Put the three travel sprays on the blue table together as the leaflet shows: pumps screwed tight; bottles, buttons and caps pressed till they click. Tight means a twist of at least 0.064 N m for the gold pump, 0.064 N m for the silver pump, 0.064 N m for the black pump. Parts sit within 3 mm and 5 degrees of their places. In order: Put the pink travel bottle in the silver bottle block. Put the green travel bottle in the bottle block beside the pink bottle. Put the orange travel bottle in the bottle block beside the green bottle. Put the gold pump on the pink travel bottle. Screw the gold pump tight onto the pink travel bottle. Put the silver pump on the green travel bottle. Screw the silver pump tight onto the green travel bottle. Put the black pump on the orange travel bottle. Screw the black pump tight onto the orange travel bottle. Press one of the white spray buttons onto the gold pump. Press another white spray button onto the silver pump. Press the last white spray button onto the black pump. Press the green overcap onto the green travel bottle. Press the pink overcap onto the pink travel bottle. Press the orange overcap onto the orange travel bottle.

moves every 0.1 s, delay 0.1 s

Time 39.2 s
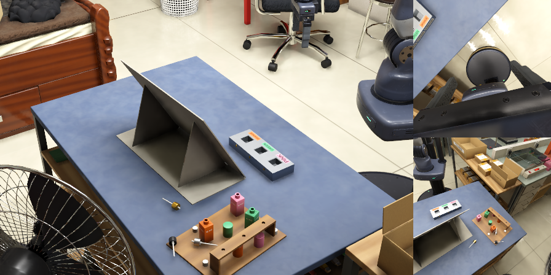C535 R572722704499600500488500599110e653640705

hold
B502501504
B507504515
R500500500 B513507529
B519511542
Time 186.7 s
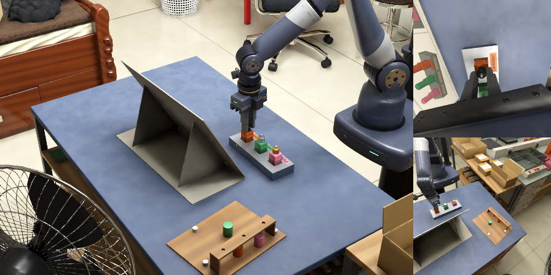C535 R529769648500600499580500561019e588653659

R499503503501553500500
R500503503501552500500
R500503502501552500500
R500503501501553500500
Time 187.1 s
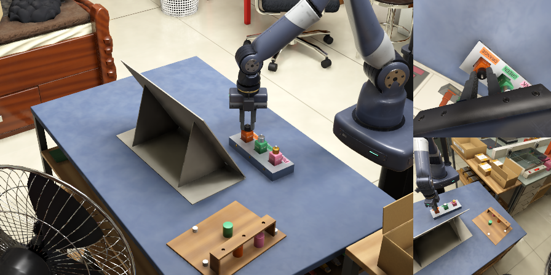C535 R528769648500600500599500488019e588653659

R500502500500553500500
R500502500500553500500
R500502501500550500510
R501502501501531500507
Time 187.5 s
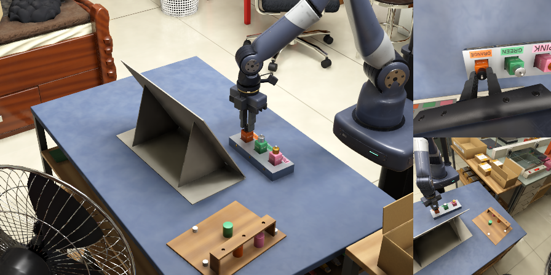C535 R528769648500600500562500422020e588653659

R501501500501512500500
hold
R500499500499497500500
R500499501499478500500
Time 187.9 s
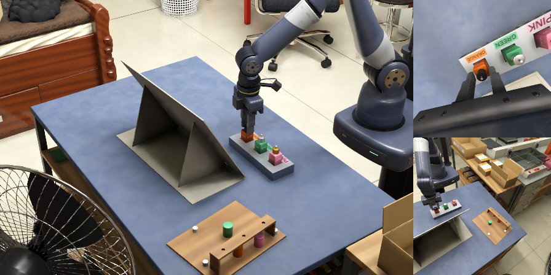C535 R528770648500600500538500408030e588653659

R500499501500459500500
R500500500500450500500
R501500500499449500500
R501500501499449500500
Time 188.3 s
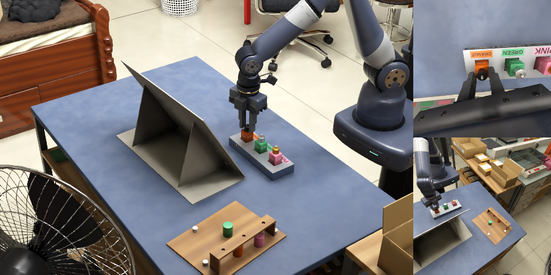C535 R528770648500600500579500439027e587653659

R500499501500448500500
R500500500500449500500
R501500500499449500500
R501500500499449500500
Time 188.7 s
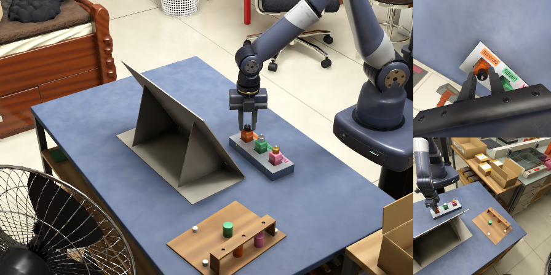C535 R528770648500600500599500512027e587653659

R500499500499449500500
R500499500500448500500
R500500501500449500500
R501500501499449500500
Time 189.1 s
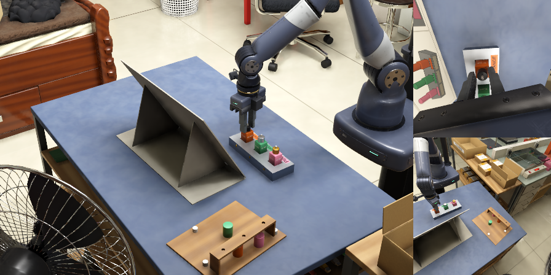C535 R528770648500600500562500578027e588653659

R500500500499449500500
R500499500500449500500
R501499500500448500500
R501500500499449500500
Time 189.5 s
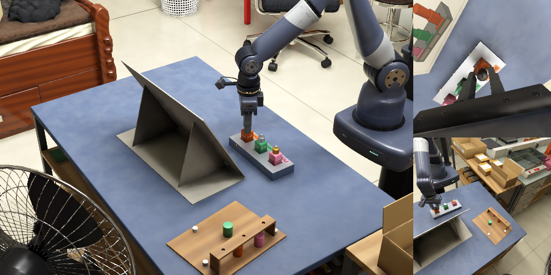C535 R528770648500600500489500599027e587653659

R500500501499449500500
R500500501500449500500
R500499500500448501500
R501499500499448500500
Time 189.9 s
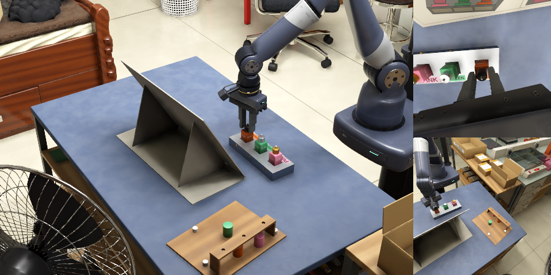C535 R528770648500600500423500563027e587653659

R501500501499450500500
R500500500500449500500
R500500500500448500500
R500500500500448500500
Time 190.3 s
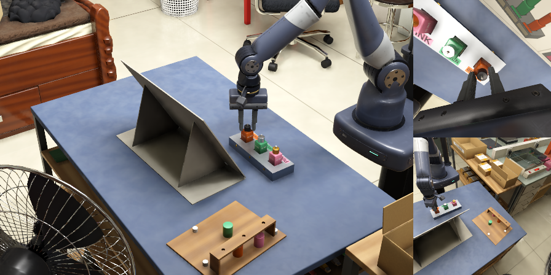C535 R528770648500600500400500490027e587653659

R501499501499449500500
R501499500499449500500
R500499500499449501500
R500500500500449501500
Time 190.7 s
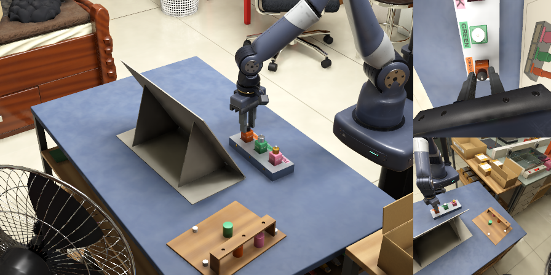C535 R528770648501600500436500423027e587653659

R501500501500453500500
R501500501500470500500
hold
R500499500500499500500
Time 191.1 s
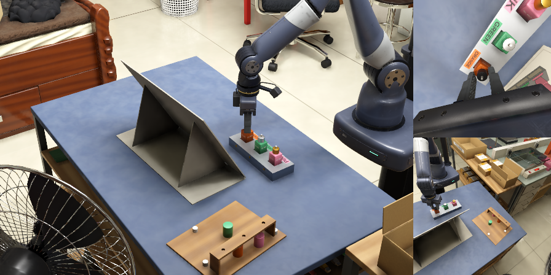C535 R528770648500600500495500400027e588653659

hold
hold
R501501500
R500501500500500500473
